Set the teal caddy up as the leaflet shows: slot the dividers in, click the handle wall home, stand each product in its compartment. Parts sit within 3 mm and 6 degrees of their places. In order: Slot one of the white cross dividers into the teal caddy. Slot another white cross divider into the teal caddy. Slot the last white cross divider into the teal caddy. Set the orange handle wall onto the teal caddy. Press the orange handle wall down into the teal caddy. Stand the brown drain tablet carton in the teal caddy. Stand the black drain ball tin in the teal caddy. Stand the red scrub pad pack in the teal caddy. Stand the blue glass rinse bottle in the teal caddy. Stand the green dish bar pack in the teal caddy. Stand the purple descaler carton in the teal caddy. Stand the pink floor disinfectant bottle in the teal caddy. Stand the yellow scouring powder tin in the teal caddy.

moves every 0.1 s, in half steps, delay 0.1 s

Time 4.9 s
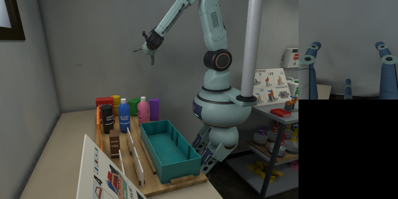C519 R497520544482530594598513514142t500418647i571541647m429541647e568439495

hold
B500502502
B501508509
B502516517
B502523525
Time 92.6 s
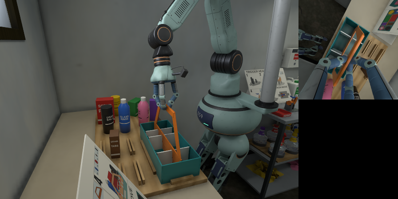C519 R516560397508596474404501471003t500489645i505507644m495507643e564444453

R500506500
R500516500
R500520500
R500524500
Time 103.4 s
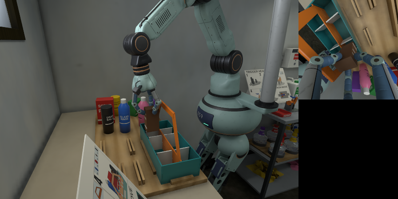C519 R501566406517598505428509569036t500473646i521512646m477513646e549456443

R515520504499502504500
R512532503
R504542501
R498554499
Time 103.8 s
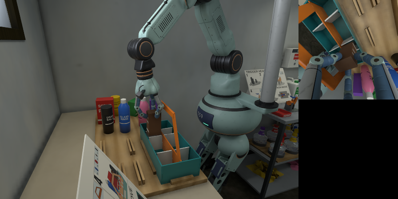C519 R503572407515599504428508569036t500473646i521512646m477513646e549456443

R498560499
R498554499t500510497i494495497m510490495
R498542501
R498526499
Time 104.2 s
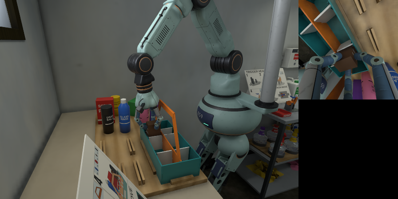C519 R502584406515599505429508569036t500473646i521512646m477513646e544461439

R500516500
R500506500499500502500
hold
hold
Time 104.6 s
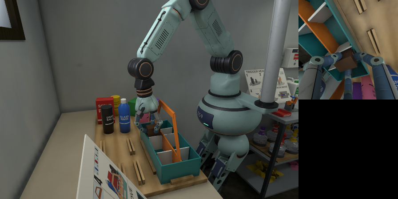C519 R502587406515599504428508570036t500473646i521512646m477512646e542463438

R500500500t500508497i496496498m508493496
Rt500503499i499499499m503497499
Rt500499500i501501500m499500500
Rt500497500i502502500m497501500
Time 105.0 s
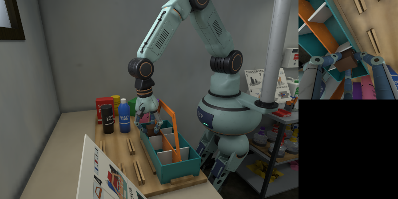C519 R502587406515599504428507569037t500472646i522512646m477513646e542463438

Rt500495500i504502500m496502500
Rt500494500i506504500m494503500
Rm496503500
Rt500498500i504503501
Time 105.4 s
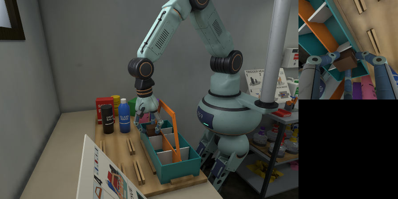C519 R502587406515599504428507569048t500467646i527515646m471516646e542463438

hold
hold
hold
hold
